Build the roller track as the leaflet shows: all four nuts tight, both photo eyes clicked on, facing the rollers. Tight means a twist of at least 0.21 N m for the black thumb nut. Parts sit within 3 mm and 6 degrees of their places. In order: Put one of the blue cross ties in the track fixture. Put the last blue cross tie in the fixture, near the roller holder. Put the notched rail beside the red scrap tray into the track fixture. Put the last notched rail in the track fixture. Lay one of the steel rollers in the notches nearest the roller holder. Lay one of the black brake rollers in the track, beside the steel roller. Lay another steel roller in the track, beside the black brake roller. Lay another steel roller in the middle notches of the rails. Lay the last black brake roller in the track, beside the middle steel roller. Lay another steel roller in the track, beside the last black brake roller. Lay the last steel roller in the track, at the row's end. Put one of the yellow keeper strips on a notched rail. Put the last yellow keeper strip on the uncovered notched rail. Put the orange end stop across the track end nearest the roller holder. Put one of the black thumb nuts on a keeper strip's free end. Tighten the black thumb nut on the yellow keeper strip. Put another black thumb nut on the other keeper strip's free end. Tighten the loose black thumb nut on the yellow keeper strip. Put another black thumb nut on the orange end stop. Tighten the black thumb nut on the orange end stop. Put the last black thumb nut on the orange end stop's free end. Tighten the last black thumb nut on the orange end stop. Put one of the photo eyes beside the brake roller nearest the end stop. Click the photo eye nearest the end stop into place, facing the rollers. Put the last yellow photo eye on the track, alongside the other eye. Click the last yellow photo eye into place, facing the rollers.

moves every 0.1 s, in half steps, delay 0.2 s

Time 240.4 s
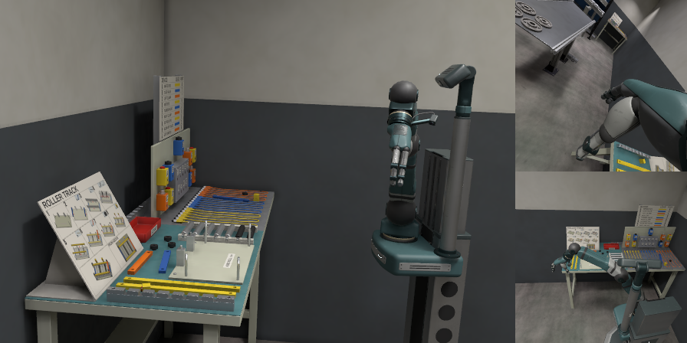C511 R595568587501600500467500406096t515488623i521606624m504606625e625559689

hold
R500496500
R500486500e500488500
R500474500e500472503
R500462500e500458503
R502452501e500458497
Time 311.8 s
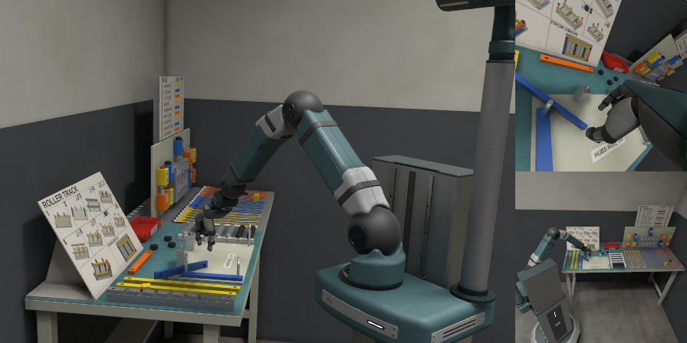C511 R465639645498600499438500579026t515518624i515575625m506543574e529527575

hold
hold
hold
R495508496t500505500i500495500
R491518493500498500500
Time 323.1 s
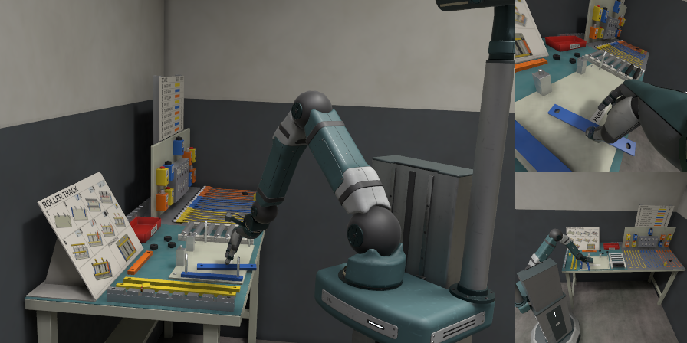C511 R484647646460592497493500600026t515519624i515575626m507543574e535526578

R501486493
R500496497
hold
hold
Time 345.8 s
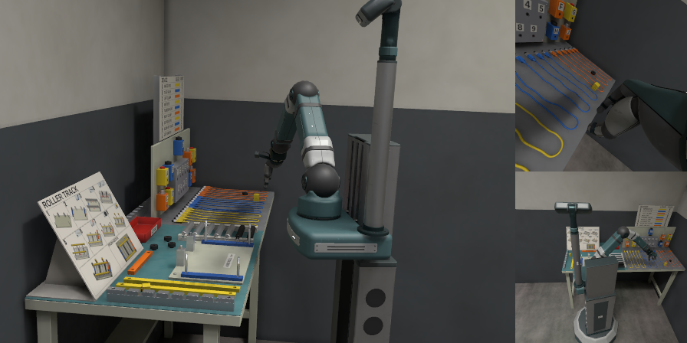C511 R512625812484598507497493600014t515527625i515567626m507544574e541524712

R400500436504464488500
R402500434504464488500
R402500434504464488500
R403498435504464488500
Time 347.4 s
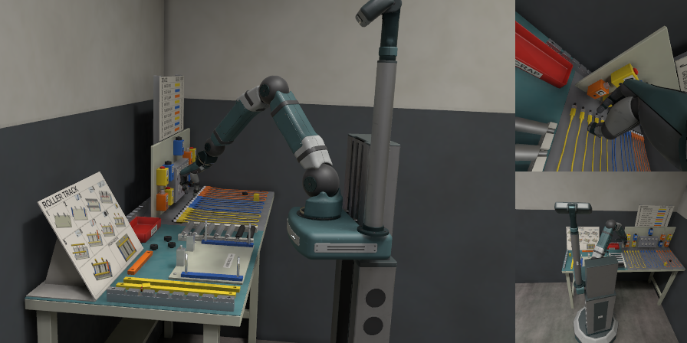C511 R437625760504597522411494545014t515527625i515567626m507544574e515520692

R407500431511464493500
R408500432511466493500
R411502439511468493500
R413504448509472495500
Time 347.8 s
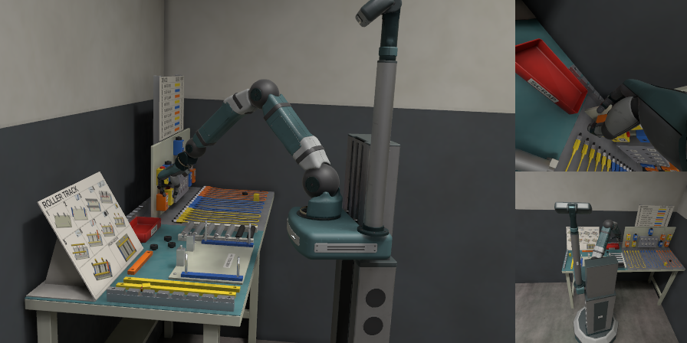C511 R418625747503595531402496521014t515527625i515567626m507544574e507524688

R418508468508478496500
R426510490507484498500
R435514514506490499500
R440518537
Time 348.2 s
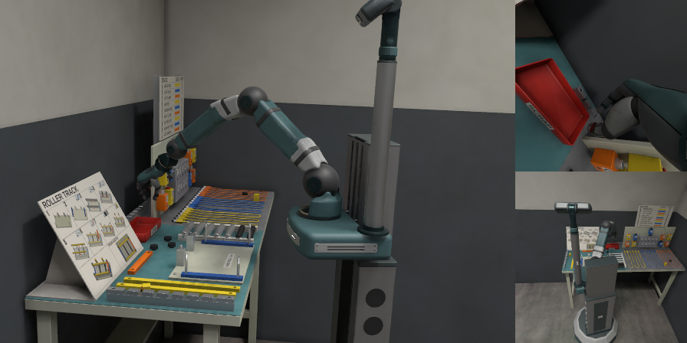C511 R402626739501593538400500503014t515527625i515567626m507544574e498530686

R447522557502502501500
R451524571502506501500
R458528574502506501500
R465532572502506501500
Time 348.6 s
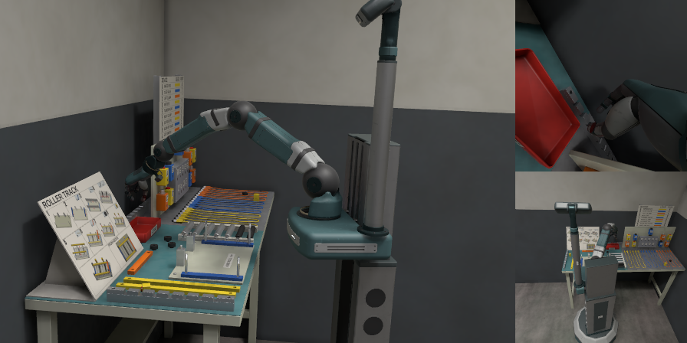C511 R390630747501592540400500501014t515527625i515567626m507544574e490542690

R473536566502506501500
R481538559502506501500
R488532544
R493522531502504501500
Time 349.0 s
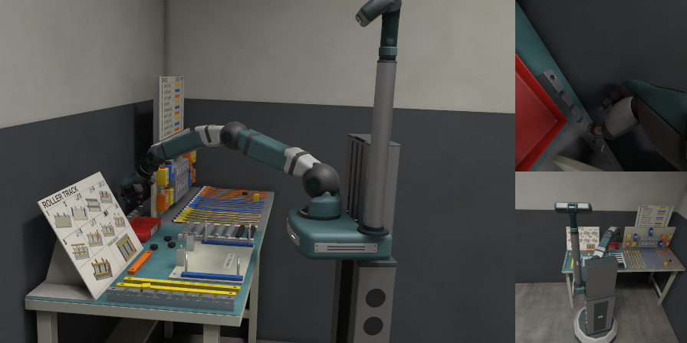C511 R383636761503592540400501505014t515527625i515567626m507544574e484560698

R496510515
hold
hold
R500498500500500500500
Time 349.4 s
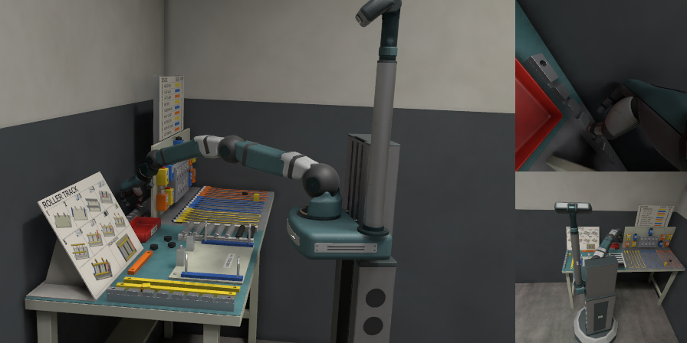C511 R381640766503592540400500507014t515527625i515567626m507544574e482572701

hold
R500500500
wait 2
R501522498
R501542498
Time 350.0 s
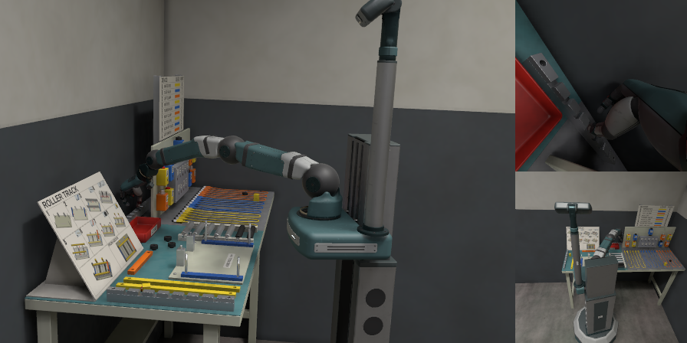C511 R381640767503592540400500508014t515527625i515567626m507544574e482572701

R498556499
R498550499
R500540500
R500524500
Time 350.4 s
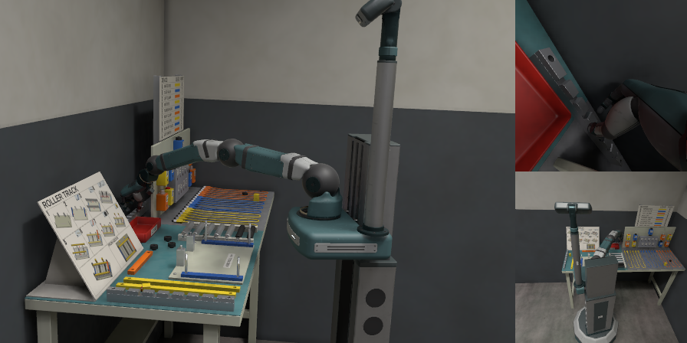C511 R381647766503592540400500508014t515527625i515567626m507544574e482576701

R500510500
hold
R500500500
hold
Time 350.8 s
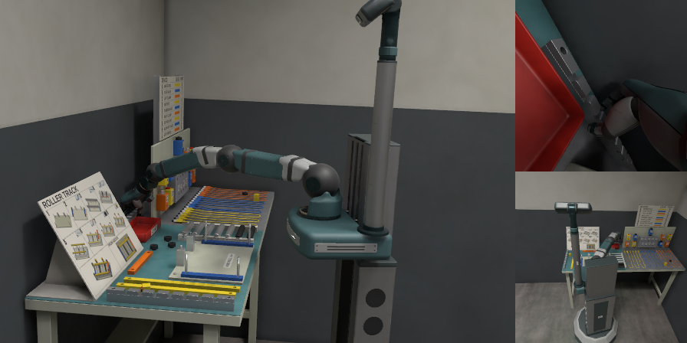C511 R381653766503592540400500507014t515527625i515567626m507544574e481580701

hold
Rt499506500i500494500
hold
Rt500506500i501493500
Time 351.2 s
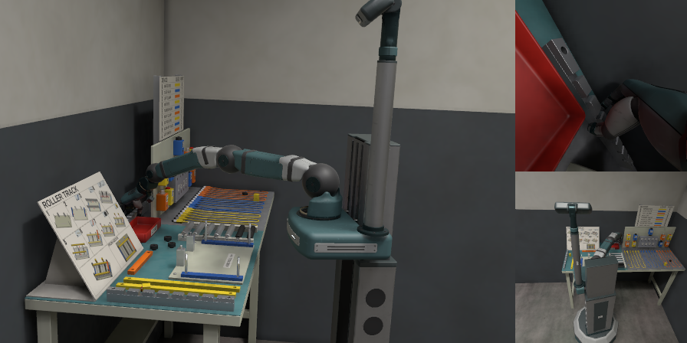C511 R381653766503592540400500507014t515527625i515567626m507544574e481580701

Rt500506500i501493500
Rt501504499i501495499
Rt501510496i501490496m500500498
Rt502515494i503484493m500500497
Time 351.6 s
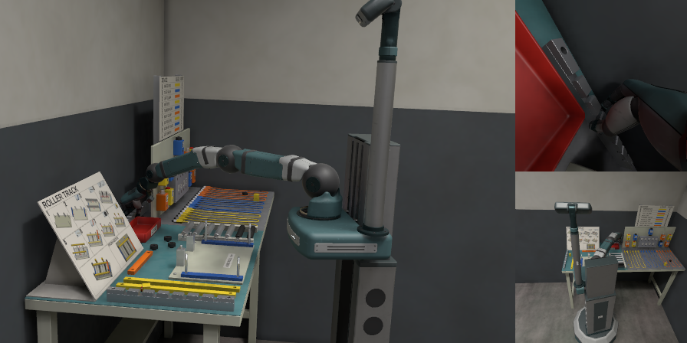C511 R381653766503592540400500507006t515532625i515562626m507544574e481580701

Rt502516494m500500497
Ri503484494m500500497
Rm500500497
Rm500500497
Rm500500497
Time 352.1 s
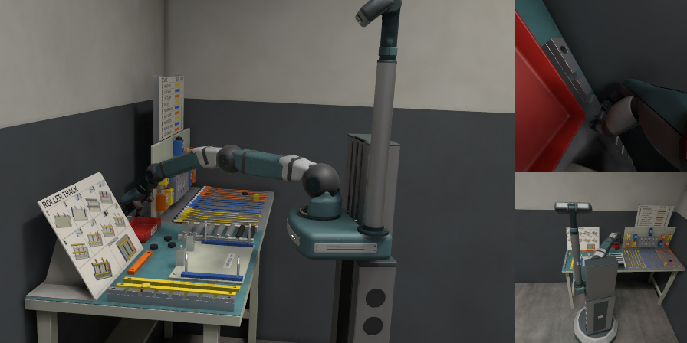C511 R381653767503592540400500508004t515533624i516561625m507544570e481580701

hold
Rm500500497
hold
R499498494m500500497
R500498490
R498498483497500500500
R499498479
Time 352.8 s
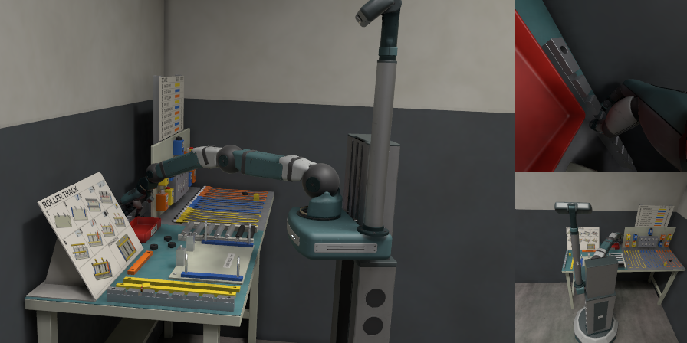C511 R381653766503592540400500508004t515533624i516560625m507544564e481580701

R497498475497500500500
R497498475497500500500
R499498479
R500498487
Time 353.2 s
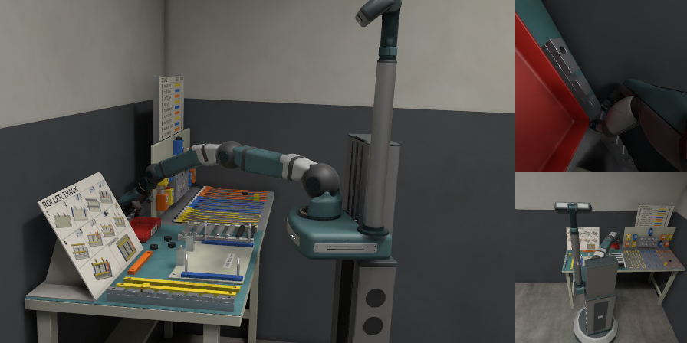C511 R381653763503592538400500507004t515533624i516560625m507544563e481576700

hold
hold
R500498497
hold
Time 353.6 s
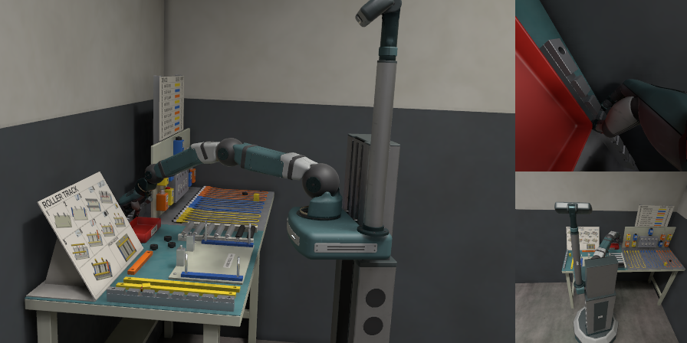C511 R381653760503593537400500507004t515533624i516560625m507544563e481574699

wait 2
Rt502514496i502486495m500501500
Rt501506498i501493498
Rt500499500i500501500m500499500
Rt500498500i500503500m500499500
Rt500497500i500504500
R500500500
hold
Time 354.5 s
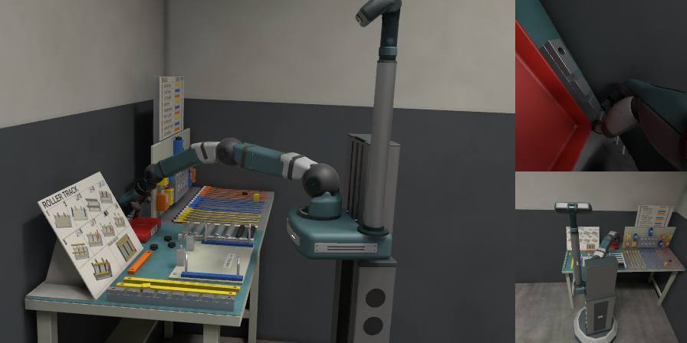C511 R381653759503593537400500507008t515531624i516563625m507544563e481574699

hold
Rt501499500
hold
Rt501498500
R500500503
R502500510
R502500520503500500500
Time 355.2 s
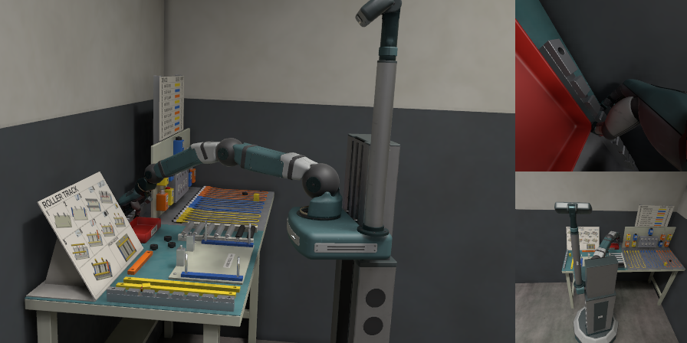C511 R381653759503593537400500507011t515528624i516565626m507544563e481574699

R502500530t500501500m500500504
R503500528503500500500t499501500i499500500m500500506
R502500522503500500500m499500508
R502498514m499500503
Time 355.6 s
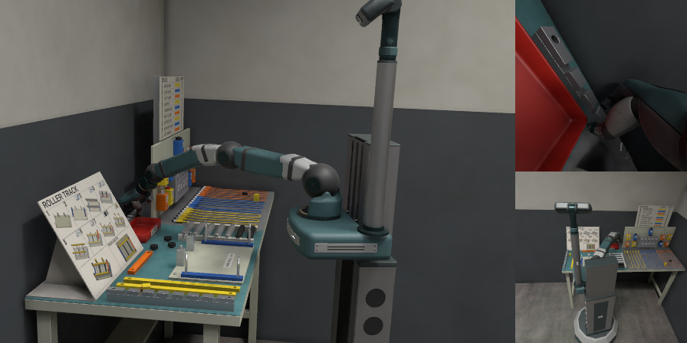C511 R381653764503592539400500508012t516528624i516565626m507544565e481577700

Rm500500502
R502500501502500501500m500500502
hold
Rm500500502
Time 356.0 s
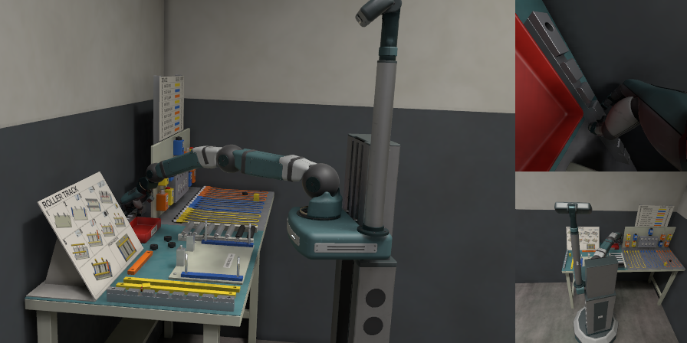C511 R382653766503592540400500507011t515528624i515565626m506543570e481580701

Rm500500502
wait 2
Rt500504500i500495500
hold
Rt500504500i500494500
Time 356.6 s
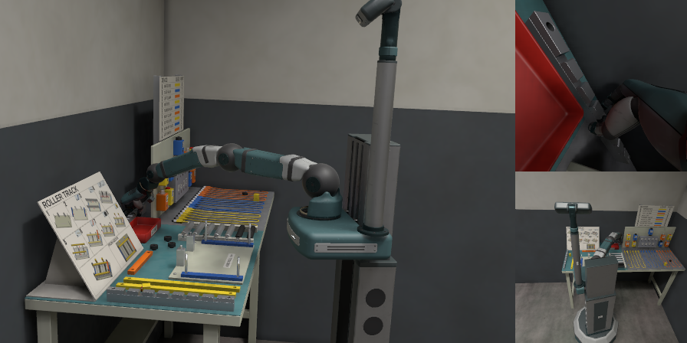C511 R382653766503592540400500507011t515528624i515565626m506543574e481579701

Rt500504500i500499499
R500500500t500501500i500496499
Rt501507498i502489497m500500499
Rt501513495i503483494m500500497
Rt502517494i504480493
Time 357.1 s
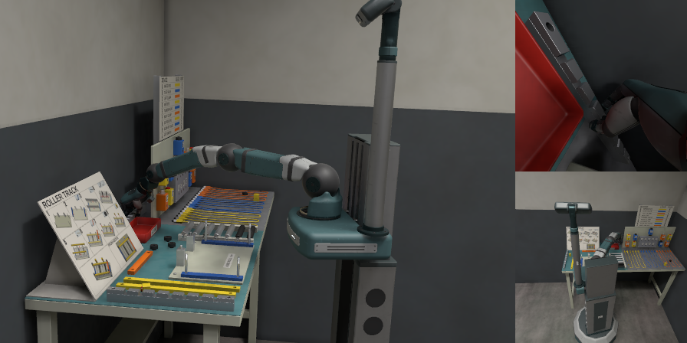C511 R382653766503592540400500507006t515532624i515562626m506543574e481579701

Ri503481493m500500497
Rm500500497
Rt501517494m500500497
Rm500500497
hold
Rm500500497
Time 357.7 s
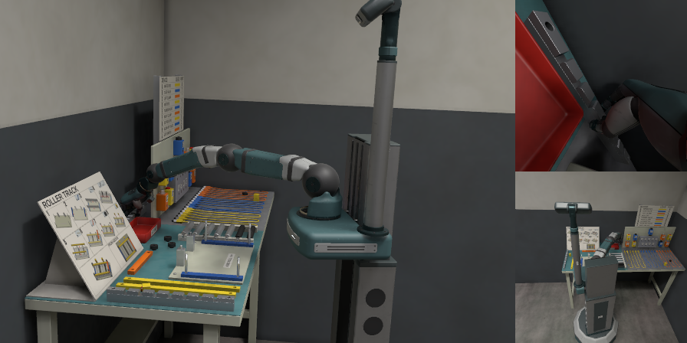C511 R382653766503592540400500507004t515533624i516560625m507544568e481579701

R500498500
R500494500m500500497
R500484500
R501470498
R501456496m500501499
R502442488500498500500
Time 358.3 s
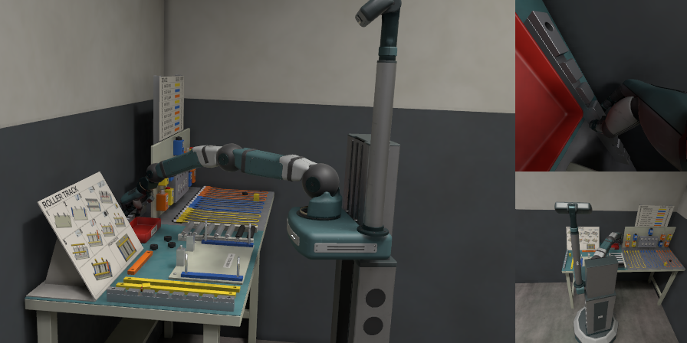C511 R382653766503592540400500507004t515533624i516560625m507544564e481579701

R501442483
R501450486
R502468491
R501482496
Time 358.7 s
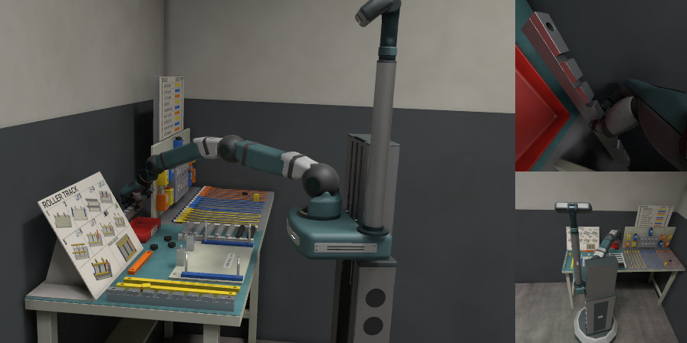C511 R382643764502592540400500506005t516533624i516560625m507545563e482570700

hold
hold
hold
hold
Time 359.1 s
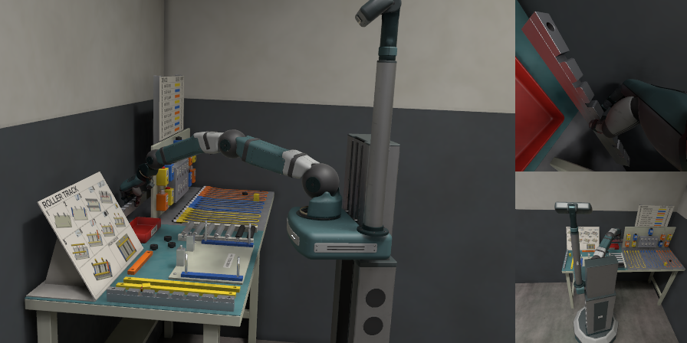C511 R382639763502592540400500506005t516533624i516560625m507545563e482567699

R507482491500498500500
R513466480
R522440463500496500500
R529426451500496500500
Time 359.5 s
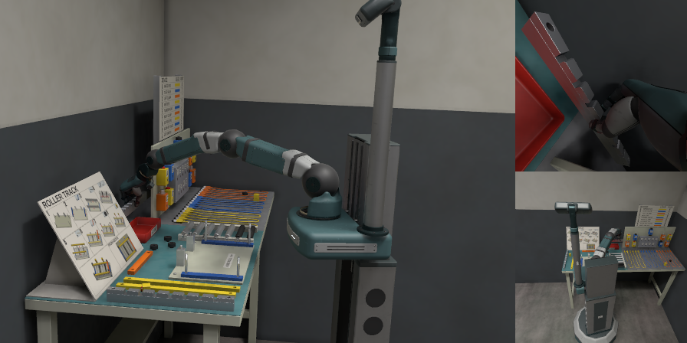C511 R382639763503592540400500506005t516533624i516560625m507545563e483565699

R528414446500496500500
R525412443500494500500
R516412441498494499500
R510410439498494499500
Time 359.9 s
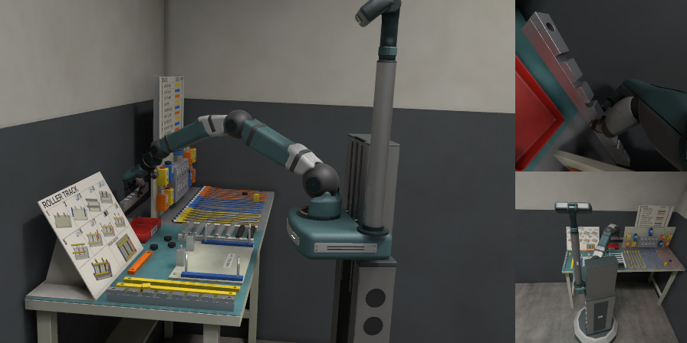C511 R387626754501591540400499503005t516533624i516560625m507545563e488547694

R508412439498492499500
R506418438500492500500
R510440433500492500500
R512466428498490499500
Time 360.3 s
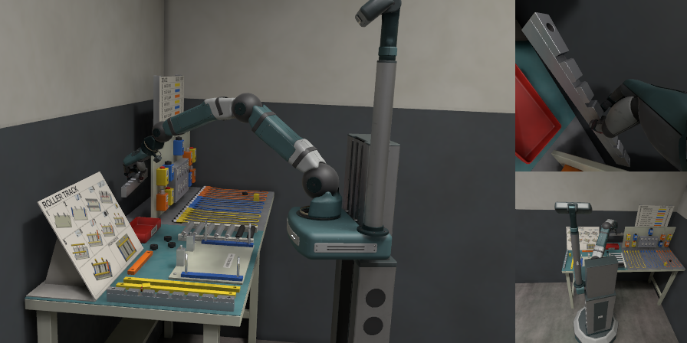C511 R389609742499592540400500499005t516533624i516560625m507545563e494534686

R520500421500490497500
R525524418500490500500
R539536419500490500500
R548536423500492500500
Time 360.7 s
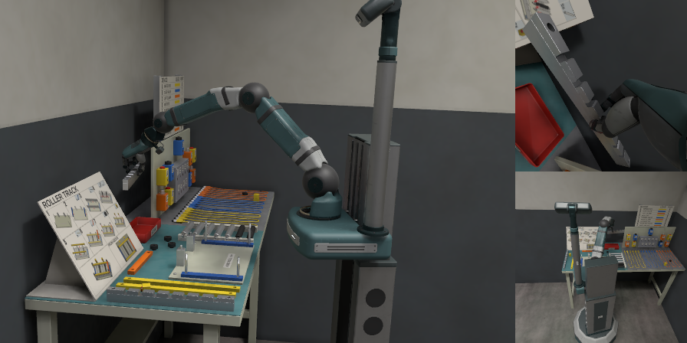C511 R392602728497591540400500492005t516533624i516560625m507545563e500525679

R562536429498492499500
R571534434498494499500
R580528438498494499500
R583522444
